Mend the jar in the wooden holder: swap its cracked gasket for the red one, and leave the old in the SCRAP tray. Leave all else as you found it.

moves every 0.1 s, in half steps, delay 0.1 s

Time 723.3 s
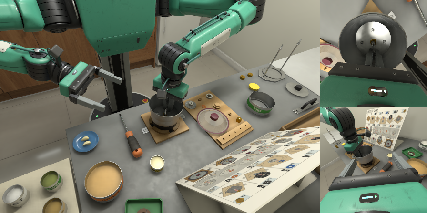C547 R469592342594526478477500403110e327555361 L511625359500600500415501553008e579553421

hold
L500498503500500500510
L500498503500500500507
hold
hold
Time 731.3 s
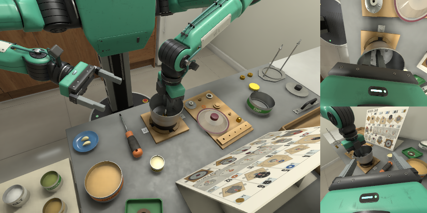C547 R469592342594526478477500403110e327555361 L511623358500600500539500408015e572536421

L500498503500386500500e480472499
L500498503500386500500
L500500503500394500500e479470498
L502510504499432502500
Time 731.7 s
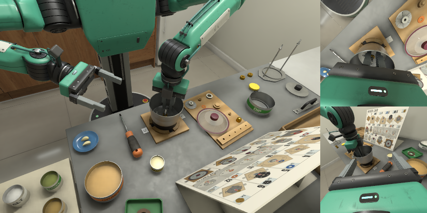C547 R469592342594526478477500403110e327555361 L511622358500600500597500477015e568529421

L503518505
L502516507500496500500
L502506504
hold
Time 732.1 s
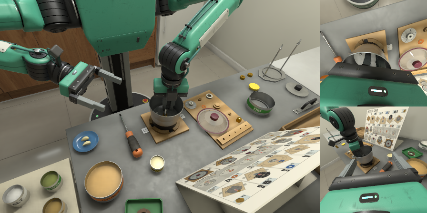C547 R469592342594526478477500403110e327555360 L511625359500600500600500507015e567528421

L500498503500502500485
hold
hold
hold
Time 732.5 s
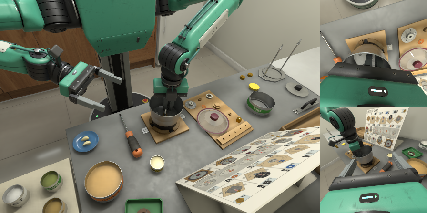C547 R469592342594526478477500403110e327555360 L511626359500600500600500507008e567528421

L500498503500506500500
L500498503500546500500e508514499
L500498503500588500500
L500498503500610500500e521534500
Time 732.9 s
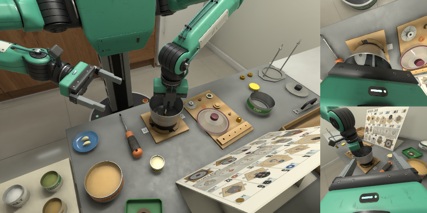C547 R469592342594526478477500403110e327555361 L511626359500600500600500502008e568529421

L503498503500614500500
L500498503500614500500e517530499
L500498503500614500500
L500498503500614500500e513528497
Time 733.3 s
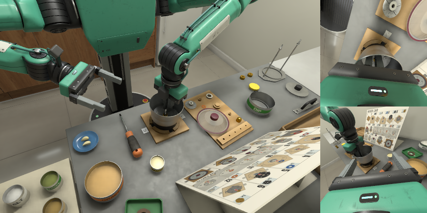C547 R469592342594526478477500403110e327555361 L511626359500600500564500423008e572536421

L500498503499614502500
L500498503499616502500e513526500
L500498503499616502500
L500500503500616503500e511524499
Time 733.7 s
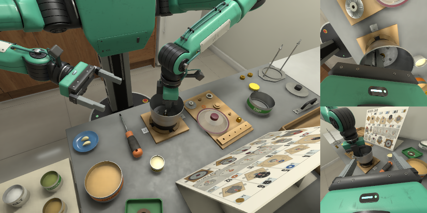C547 R469592342594526478477500403110e327555361 L511626359501600500486501401008e574541421

L502498501500614500500
L502500501499616502500e508522499
L500500500497618503500
L500500500497616503500e509522502
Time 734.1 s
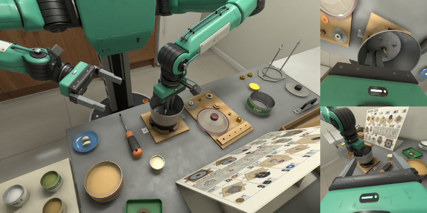C547 R469592342594526478477500403110e327555360 L511626359501600501417502444008e576545420

L500500500497616503500
L500500500500616503500e509520502
L502498501499608502500
L500498503499568502500
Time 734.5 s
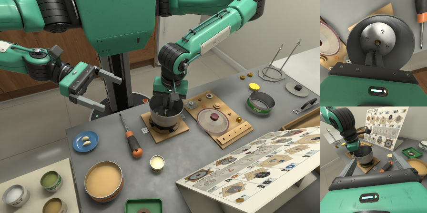C547 R469592342594526478477500403110e327555361 L511626359501600500403500525008e578550421

L500498503500526500500
hold
hold
L500498503500500500510
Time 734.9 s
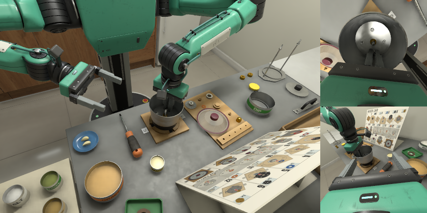C547 R469592342594526478477500403110e327555361 L511626359500600500415500553008e578551421

L500498503500500500507
hold
L500486500
L500476497500492500500
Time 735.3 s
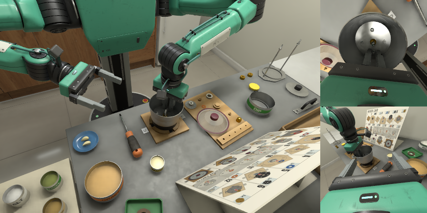C547 R469592342594526478477500403110e327555361 L511626359500600500415500553015e578551421

L500482500500454500500e494480500
L500492503500412500500e494480500
L500498503500390500500e494482500
L500498503499386502500
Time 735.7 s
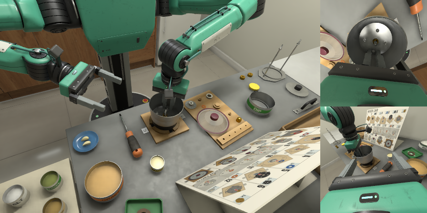C547 R469592342594526478477500403110e327555361 L511623358500600500403500523015e577548421

L500498503500386500500e493484499
L500498503500386500500
L499498502500384500500e488476498
L500500503500384500500
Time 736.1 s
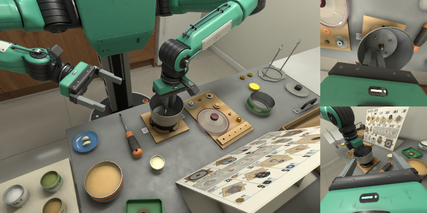C547 R469592342594526478477500403110e327555361 L511622358500600500418500443015e576544421

L502498501500386500500e488476498
L500498503500386500500
L500498503500386500500e486476498
L500498503500386500500
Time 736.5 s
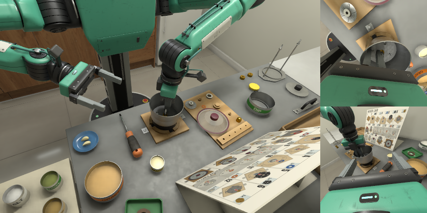C547 R469592342594526478477500403110e327554360 L511623358500600500488500401015e574539421

L500498503500386500500e483474499
L500498503500386500500
L500498503500384500500e480470499
L502498501500384500500
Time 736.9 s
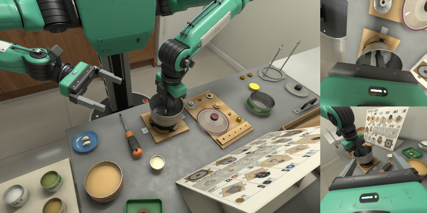C547 R469592342594526478477500403110e327555361 L511623358500600500565500424015e571533421

L502496501500386500500e477468499
L500500503500394500500
L500510506500432500500
L502520507499474502500e495504493
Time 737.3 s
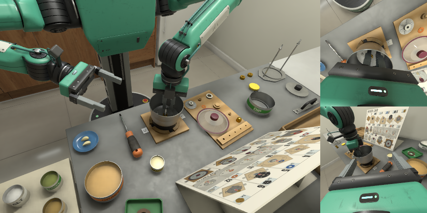C547 R469592342594526478477500403110e327555360 L511622358500600500599500487015e566526421

L503516505e498504496
hold
hold
L500498503500502500485
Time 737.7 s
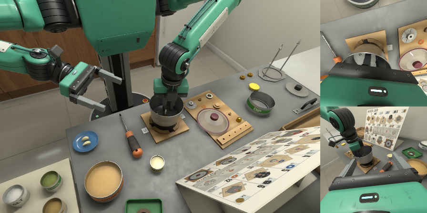C547 R469592342594526478477500403110e327555360 L511626359500600500600500508015e566526421

hold
L500498503500500500500
hold
L500498503500508500500
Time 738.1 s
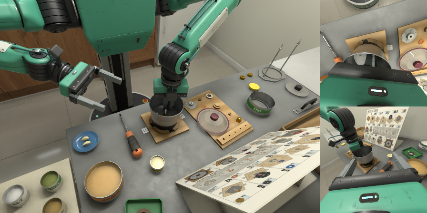C547 R469592342594526478477500403110e327555361 L511626359500600500600500507008e566526421

L500498503500546500500
L502498501500588500500e520530498
L503498503500610500500
L503498503500614500500e520534498
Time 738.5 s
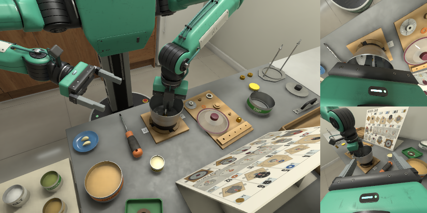C547 R469592342594526478477500403110e327555361 L511626359500600500597500475008e568529421

L500498503500614500500
L500498503500614500500e515530497
L500498503500614500500
L500498503500616500500e513528497
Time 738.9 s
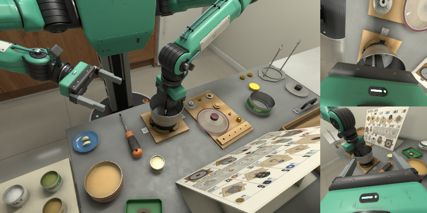C547 R469592342594526478477500403110e327555361 L511626359500600500547500411008e572536421

L500500503499616502500
L500500503499614502500e513526500
L500500503499616502500
L502500501499614502500e511526499
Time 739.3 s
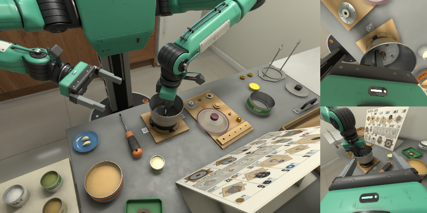C547 R469592342594526478477500403110e327555361 L511626359501600501465501406008e575541421

L502500501499616502500
L500500500497618503500e510522501
L500500500497616503500
L500500500500616503500e509520502
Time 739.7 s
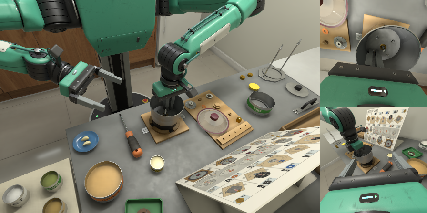C547 R469592342594526478477500403110e327555360 L511625359501600501407502462008e576546420

L499500502500616503500
L500500500499608502500e507520501
L502500501499568502500
L500500503
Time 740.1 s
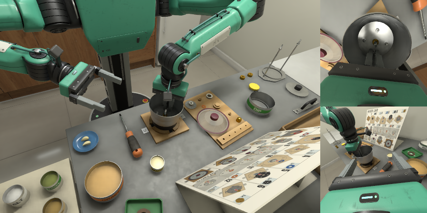C547 R469592342594526478477500403110e327555361 L511626359501600500406501535008e578550421

L500500503500504500500
hold
hold
L500500503500500500510
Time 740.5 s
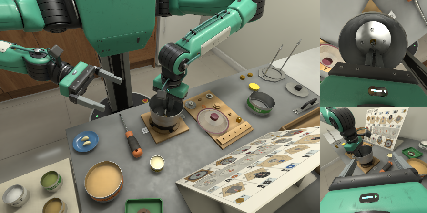C547 R469592342594526478477500403110e327555361 L511626359500600500415500553008e578550421

L500500503500500500507
hold
hold
L500496503
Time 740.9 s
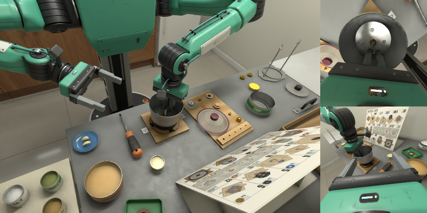C547 R469592342594526478477500403110e327555361 L511626359500600500415500553015e578550421

L500486500
L500476497500492500500
L498480499500454500500e496486499
L500492503500412500500e493482499
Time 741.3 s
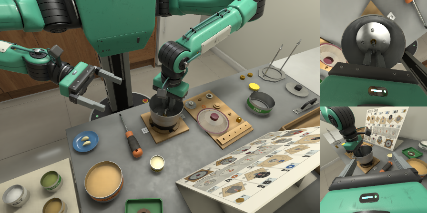C547 R469592342594526478477500403110e327555361 L511623358500600500414500551015e578549421

L500498503500390500500e493480499
L500498503500386500500
L502498501498386499500e493482499
L500500503498386499500e490478499
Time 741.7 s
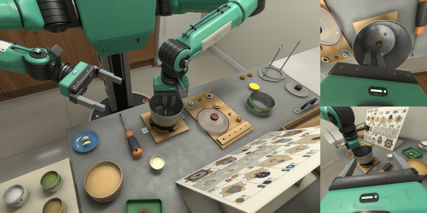C547 R469592342594526478477500403110e327554360 L511622358500600501400500492015e577545421

L500498503500386500500
L500498503500386500500e490480499
L502498501500386500500e487474500
L500498503500386500500
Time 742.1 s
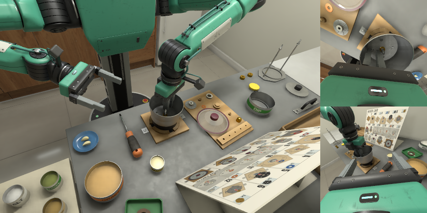C547 R469592342594526478477500403110e327555361 L511623358500600501439501420015e575541421

L500498503500384500500e487476500
L500498503500386500500
L500496503500386500500e482470500
L500498503500386500500
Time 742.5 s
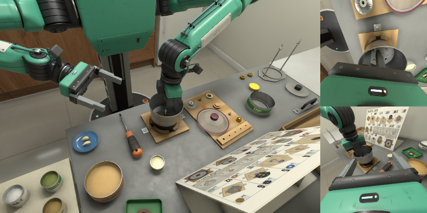C547 R469592342594526478477500403110e327555361 L511623358500600501519501402015e572535421

L500498503500386500500e480470499
L500498503499384502500
L500498503500384500500e474468499
L500500503500392500500
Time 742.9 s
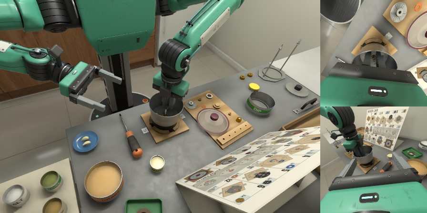C547 R469592342594526478477500403110e327554360 L511622358500600500590500457015e568528422

L502510504500432500500
L502520507
L503518505500496500500
hold
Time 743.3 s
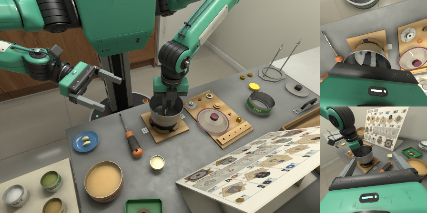C547 R468592342594526478477500403110e327555361 L511625359500600500600500507015e565525421

hold
L500498503500502500485
hold
hold
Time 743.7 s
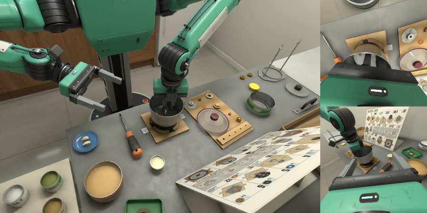C547 R469592342594526478477500403110e327555361 L511626359500600500600500507009e565526421

hold
L500498503499506502500e498498499
L500498503499546502500e508512499
L500498503500588500500
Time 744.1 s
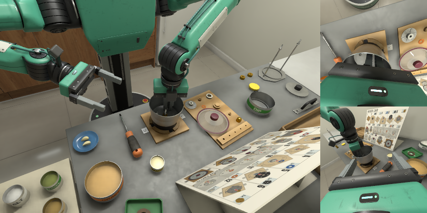C547 R469592342594526478477500403110e327555361 L511626359500600500600500505008e565525421

L503498503500610500500e525538498
L503498503500614500500
L500498503500616500500e521534497
L500498503500614500500
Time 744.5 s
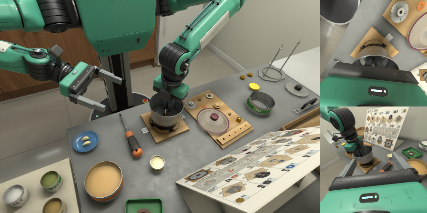C547 R469592342594526478477500403110e327555361 L511626359500600500578500438008e569532421

L500498503500614500500e515530497
L500500503499616502500
L500500503499616502500e516530500
L500500503499616502500
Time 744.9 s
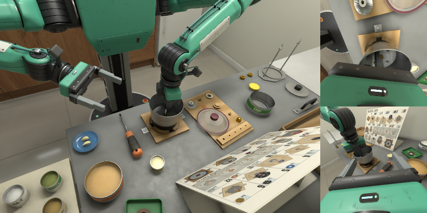C547 R469592342594526478477500403110e327555360 L511626359501600501507501400008e573538421

L500500503499616502500e511526499
L502500501499614502500
L502500501499616502500e508524499
L500500500499618502500
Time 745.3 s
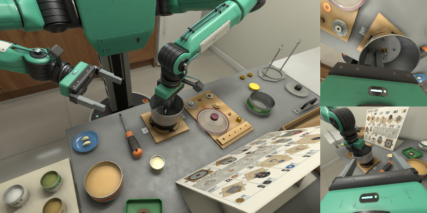C547 R469592342594526478477500403110e327555360 L511626359501600501431501428008e575543420

L500500500499616502500e510524501
L500502500499616504500
L500500500499616504500e512524502
L500500503499608502500
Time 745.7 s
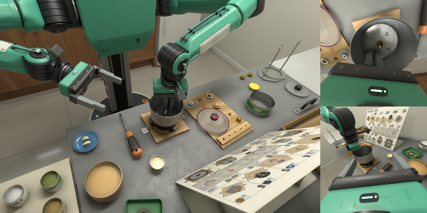C547 R469592342594526478477500403110e327555361 L511626359501600500400501504008e577548421

L500500503500568500500
L500500503500526500500
hold
hold
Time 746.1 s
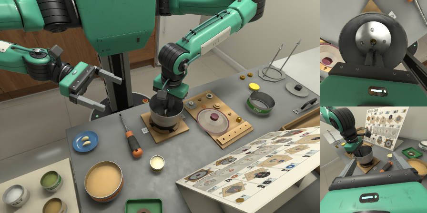C547 R469592342594526478477500403110e327555360 L511626359500600500415500553008e578550421

L500500503500498500510
L500500503500498500507
hold
hold
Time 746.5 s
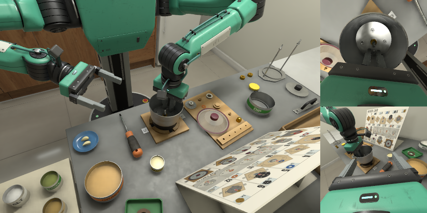C547 R469592342594526478477500403110e327555360 L511626359501600500415500553015e578550421

L500498503
L500486500e496490499
L498476499500492500500e494484500
L498480499500454500500e493482499
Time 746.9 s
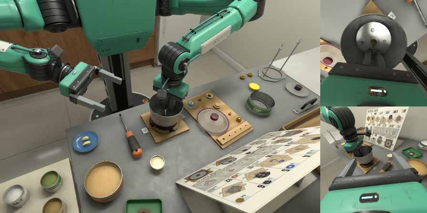C547 R469592342594526478477500403110e327555361 L511624358500600500415500552015e578550421

L499492502500412500500e493484499
L500496503499390502500e493482499
L500500503500386500500
L502498501500386500500e491482498
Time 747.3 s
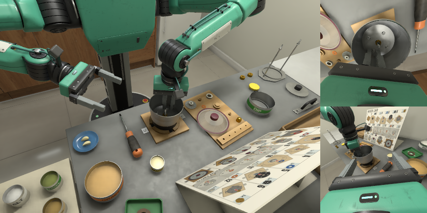C547 R469592342594526478477500403110e327555361 L511623358500600500400500502015e577545421

L500498503500386500500
L500496503500386500500e489474501
L500498503500386500500
L500498503500386500500e487476500
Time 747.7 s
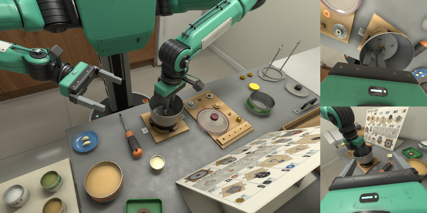C547 R469592342594526478477500403110e327555361 L511623358500600500432500427015e575541421

L500500503500386500500
L500498503500386500500e486476498
L500498503500384500500e483470499
L500498503500386500500
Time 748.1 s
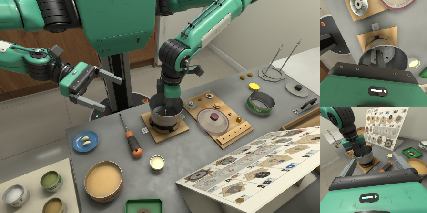C547 R469592342594526478477500403110e327555361 L511623358500600500519500402015e572536421

L500498503500386500500e480472499
L500498503500386500500
L502496501500386500500e474468499
L502498501500386500500
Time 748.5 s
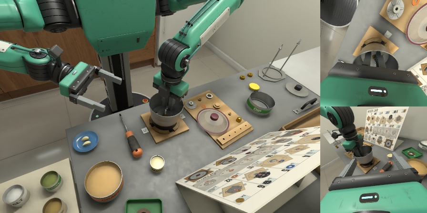C547 R469592342594526478477500403110e327555361 L511623358500600500585500448015e568529421

L500500503500394500500e473468498
L500512506500432500500
L502520507500474500500
L502516507
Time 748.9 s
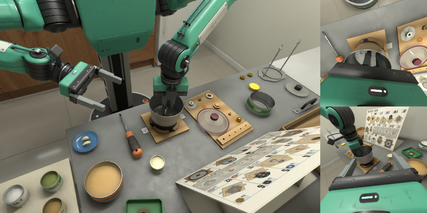C547 R469592342594526478477500403110e327554360 L511623358500600500600500505015e563523421

L502504504
hold
L500498503499500502485
hold
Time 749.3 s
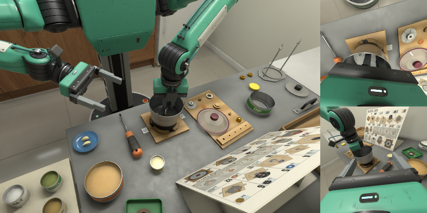C547 R469592342594526478477500403110e327555360 L511626359500600500600500507015e563523421

hold
hold
L502500501500508500500
L502500501500546500500e508516496
